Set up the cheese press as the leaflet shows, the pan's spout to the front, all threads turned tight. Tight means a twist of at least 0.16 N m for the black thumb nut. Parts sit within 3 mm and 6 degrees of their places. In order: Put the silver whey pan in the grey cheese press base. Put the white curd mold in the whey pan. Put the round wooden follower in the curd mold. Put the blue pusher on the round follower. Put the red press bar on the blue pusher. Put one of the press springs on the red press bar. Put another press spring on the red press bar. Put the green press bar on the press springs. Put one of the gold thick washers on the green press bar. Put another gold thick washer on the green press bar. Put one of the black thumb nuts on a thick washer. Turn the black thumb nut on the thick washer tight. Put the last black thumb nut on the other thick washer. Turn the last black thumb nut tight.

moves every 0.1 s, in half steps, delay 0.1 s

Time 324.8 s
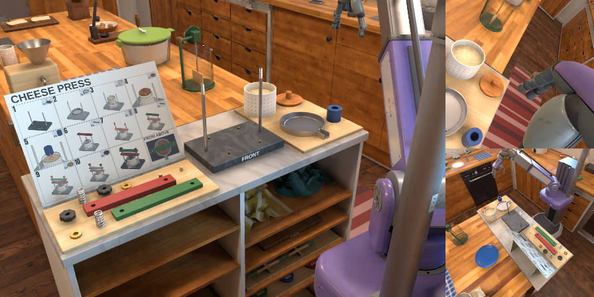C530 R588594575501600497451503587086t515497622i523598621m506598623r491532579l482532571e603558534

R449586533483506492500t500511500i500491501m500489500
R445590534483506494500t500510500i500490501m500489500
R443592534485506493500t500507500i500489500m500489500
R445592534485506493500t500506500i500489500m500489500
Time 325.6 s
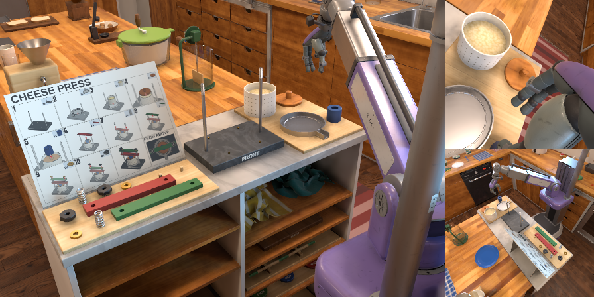C530 R568628587510596475460527587039t515517622i523572623m506571623r491532579l482532571e581583554

R449594531485506493500t500507500i500494500m500494500
R453590529485506493500t500508500i500494500m500495500
R460580526487506493500t500510500i500496499
R472566517491504495500t500511500
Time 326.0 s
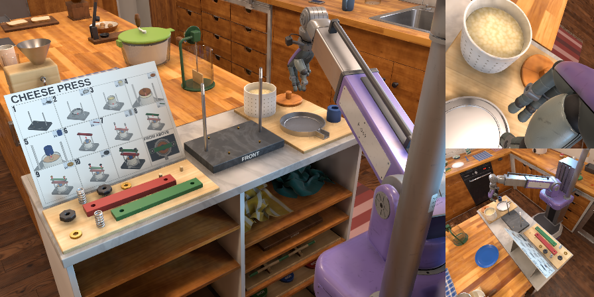C530 R558646593514593465465538586021t515526622i523562623m506561623r491532579l482532571e570597564

R487548509t501511496i499494498m500493497r500499497l501500499
R496528500498500500500t500501500i500503501m500499500r500500499l501500500
R500512498500500500500t499501500i501501500m500501500
hold
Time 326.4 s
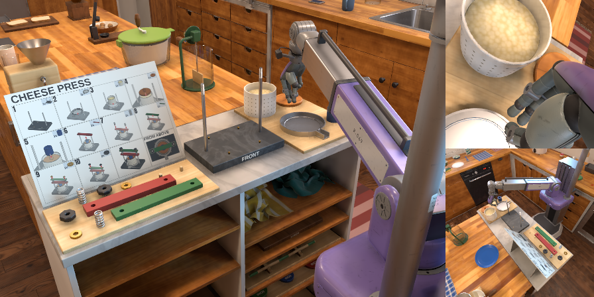C530 R554657595515591461467542584004t516537620i523557622m506555622r491531578l482532570e565606569

Rt500503499i500501500m500499499
Rt502516493i498495499m500491496r500499496l501500498
Rt500500501i500504501m500501500r500500499l500501500
Rt499496502i501501501
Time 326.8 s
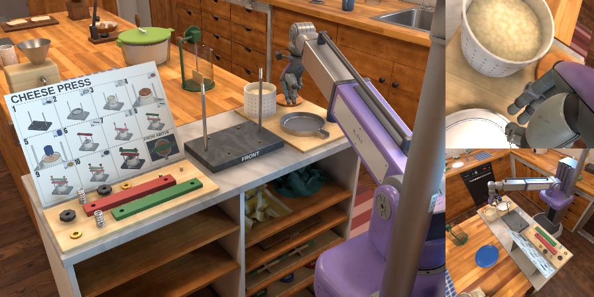C530 R554658595515591461467542585002t516540620i523559622m506555621r491531578l482532570e565606569

R502496498i501501500m500505502r500500501
hold
Rt501509497i499498500m500496499r500499498l501500500
Rt503519492i499494499m500491496r500499496l501499496
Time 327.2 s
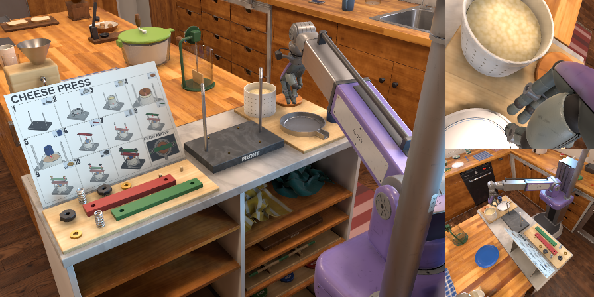C530 R554657595515591461467542585007t515537622i524559622m506559622r491531578l482533570e565606569

Rt500498501i500502501m500501501r500500499l500500501
Rt499493502m500503501r500500501
R502502498t499490503i500501500m500504502l500501502
R502518498i500499500l501500501
